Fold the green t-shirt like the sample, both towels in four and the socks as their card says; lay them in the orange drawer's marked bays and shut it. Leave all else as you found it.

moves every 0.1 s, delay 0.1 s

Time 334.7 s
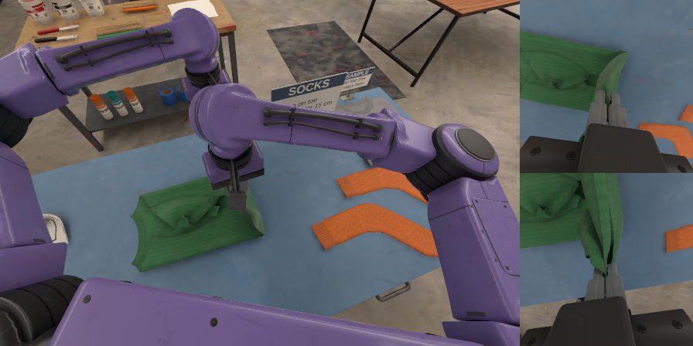C557 R489609308501600500594499533006e572570302 L471609359500600500594500533006e405552309 E509557

R473526490e476522501 L473526491e477515488
R473526490e475522499 L473526490
R473527490 L473527490
R473526491 L473526491
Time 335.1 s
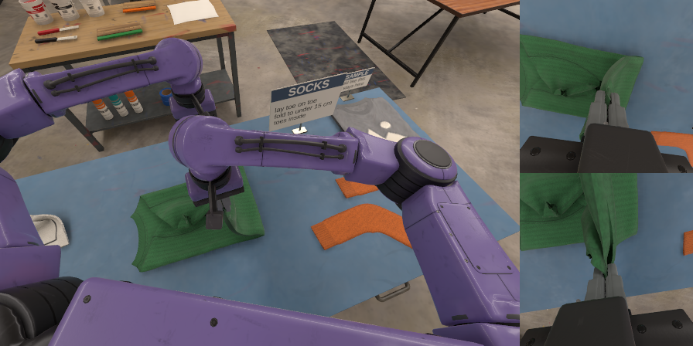C557 R480619305501600500594499533006e563577303 L462619356500600500594500533006e396557305 E509557

R473527491 L474527491
R474527491e476519495 L473526491
R475525491e477519494 L475525491
R483517493 L482517494
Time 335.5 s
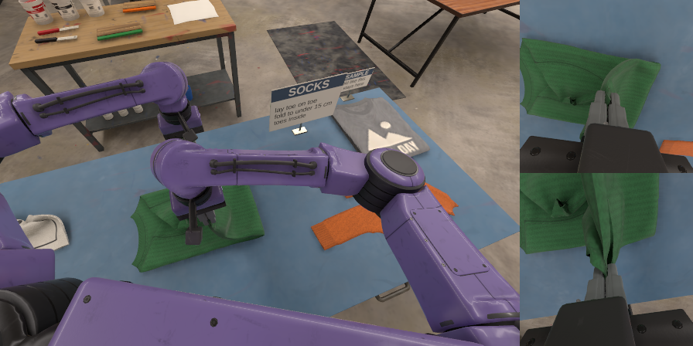C557 R470628302501600500594499533006e554583301 L452628353500600500594500533006e389562299 E509557

R491508497
hold
R501500500
hold
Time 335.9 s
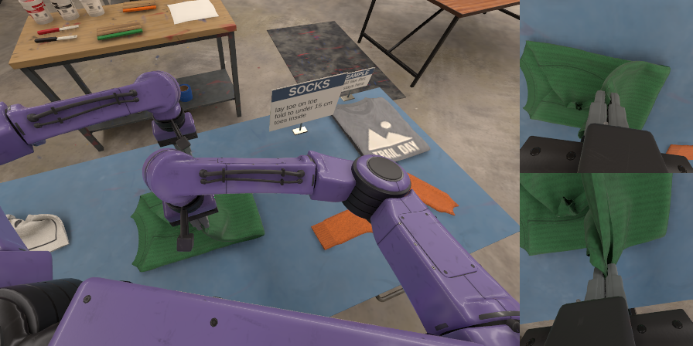C557 R467631301501600500594499533006e550586300 L449631352500600500594500533006e387564297 E509557

hold
hold
hold
hold
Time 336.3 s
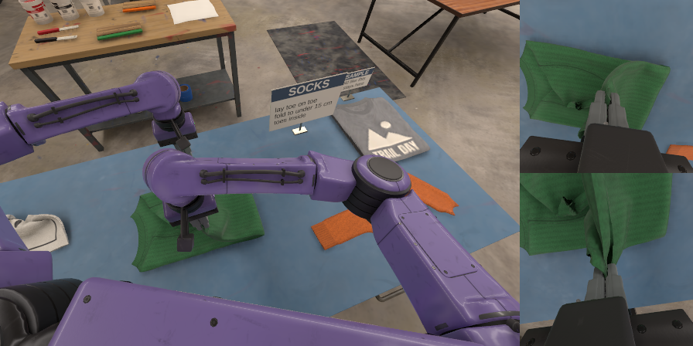C557 R467631300500600500594500533006e550586300 L449631352500600500594500533006e387564297 E509557

R502500500 L502500500 B500500501
L502500500 B500500502
L502500500 B500500504
R501500501500501500500 L502500501 B500500506
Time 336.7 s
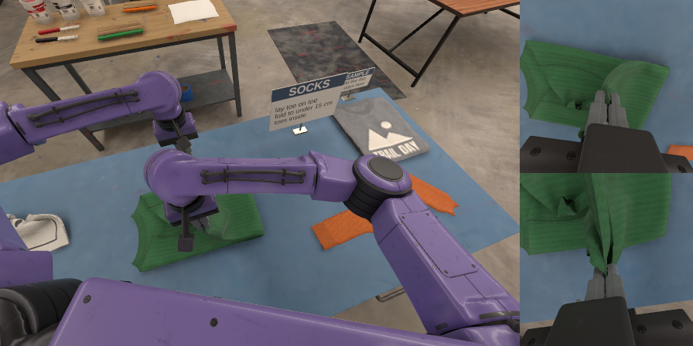C557 R467631300500600500594500533006e550586300 L449631352500600500594500533006e387564297 E509557

R502500501 L503500501500501500500 B500500508
R503500501 L505499501 B500500509
R504500501500501500500 L507499502500502500500 B500500510
R505499502500502500500 L509499503 B500500510
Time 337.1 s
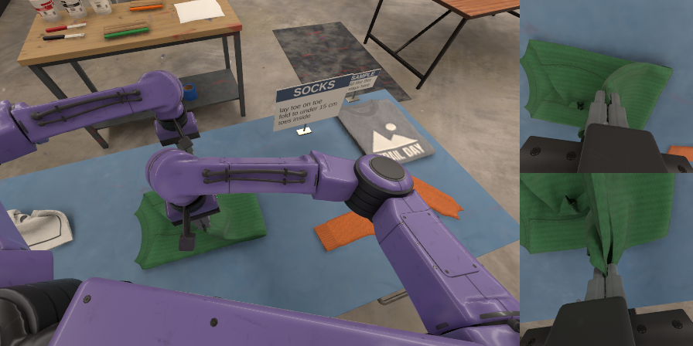C557 R468631301500600500595500533006e551586300 L450631352500600500595500532006e388564298 E509557

R506499502 L510500504500502500500 B500500512
R507500503500503500500 L511500504500502500500 B500500513
R507500502500503500500 L512500504500503500500 B500500515
R508500503500503500500 L513500504500503500500e508502508 B500500516
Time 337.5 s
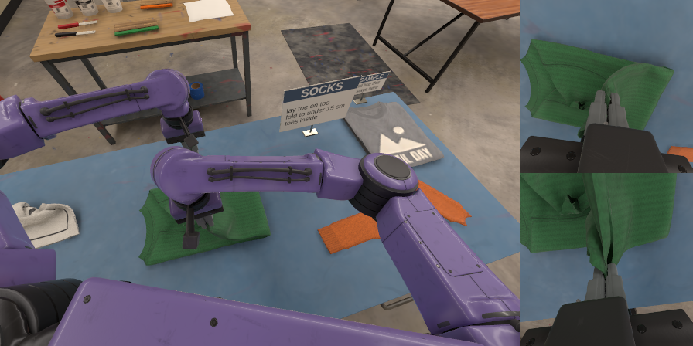C557 R470631302500600500595500530006e553585301 L454631353500600500595500530006e390563301 E509557

R509499503500503500500 L515500504500503500500 B500500517
R510500503500503500500 L516500505500503500500 B500500517
R511500503500504500500e510501501 L518499505501504500500 B500500518
R512500504500504500500e511503500 L519500506501504500500 B500500520
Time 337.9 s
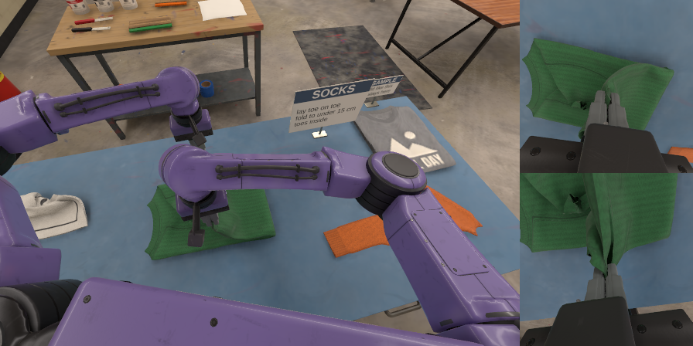C557 R473631303500600500596500526006e556585301 L459631355500600500597500526006e394563304 E509557

R512499504500504500500 L520499505500504500500 B500500521
R512499503500504500500 L520500505500504499500 B500500522
R513500503500505500500 L521500505500505499500 B500500522
R514500503500505500500 L523500505500505500500 B500500523
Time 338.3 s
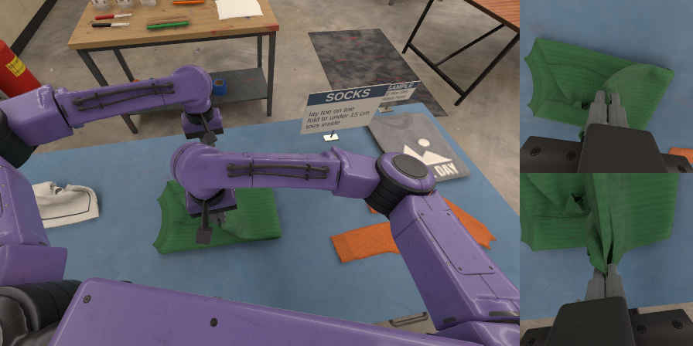C557 R477631304500600500598500521006e561586301 L466631357500600500598500521006e399563308 E509557

R515500503500505500500 L525499505500505500500e519502512 B500500524
R516500503500505500500 L526499505500505500500 B500500524
R516500503499506500500 L526500505501506500500 B500500525
R516500503499506499500e515500499 L526500504501506500500 B500500525
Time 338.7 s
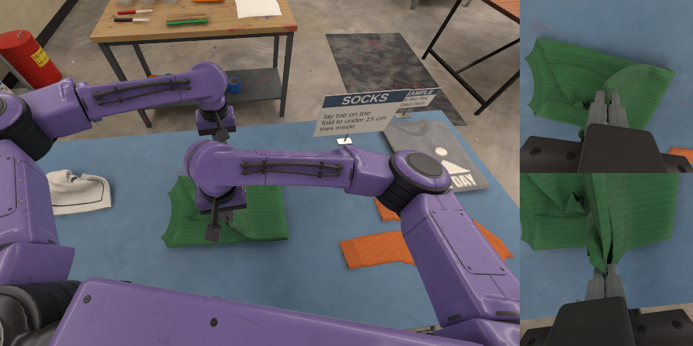C557 R482631305500600500599500515006e566584301 L475630359500600500599500515006e406562312 E509557

R516500503500506499500 L527500504500506500500 B500500526
R517500502500506500500 L527500504500506499500 B500500526
R518500502500506500500 L528499503500506499500e523503510 B500500526
R518500502500506500500 L529500502501506500500e523504509 B500500526
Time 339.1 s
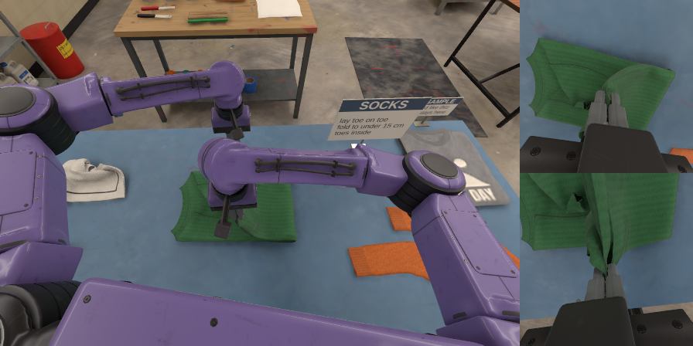C557 R488631306500600500600500508006e572584301 L484631360500600500600500507006e414562316 E509557

R518500502500506500500 L530499502500506500500e525505509 B500500526
R518500501500506500500 L530500501500506500500 B500500526
R518500501500506500500 L529500501500506499500 B500500526
R518500501500506499500e518500496 L530500500501506499500 B500500526
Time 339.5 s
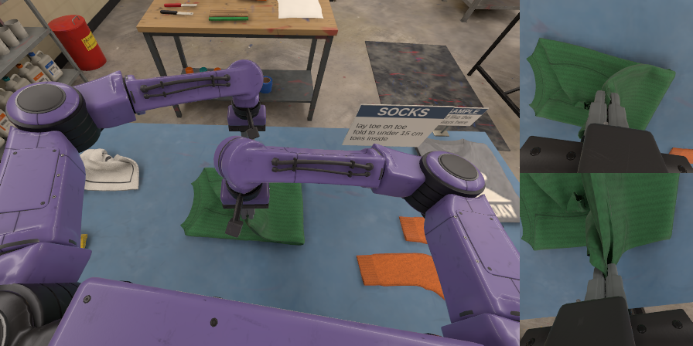C557 R495631307500600500600500500006e578584299 L494631361500600500600500500006e423564319 E509557

R518499500500506499500 L529500500501506500500 B500500526
R517499500500506500500 L529499499500506500500 B500500525
R518500500500506500500 L529500499500506500500 B500500525
R518500500500506500500 L529500498500506500500e526504503 B500500524
